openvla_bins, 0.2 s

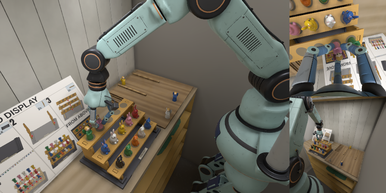R -178 98 641, -11 87 49, -93 8 -36, 18, tips 0 -18 147, 14 8 146, -15 9 147. Base. Camera 643, 0 -78 -62

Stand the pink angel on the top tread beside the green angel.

128 133 131 130 128 128 6 129 126 129 130 129 129 126 129 129 128 128 128
